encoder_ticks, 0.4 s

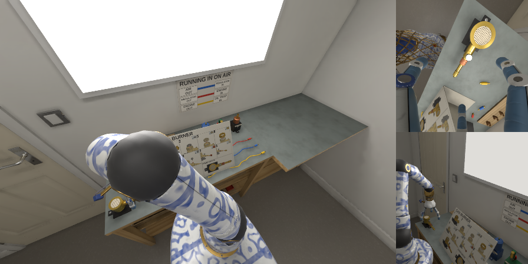R joints -67 23 -27 112 13 48 33, 354 294 148, 0 0 -100, 100 0 0, 140, tips 0 -78 147, 68 39 147, -67 39 147. Torso joints 583. Base. Camera 14 118 759, 64 -29 -71, -42 -91 0
1282,2310,1744,3322,2200,2594,2428,140,0,-78,147,68,39,147,-67,39,147,583,0,0,2048

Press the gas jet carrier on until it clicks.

done
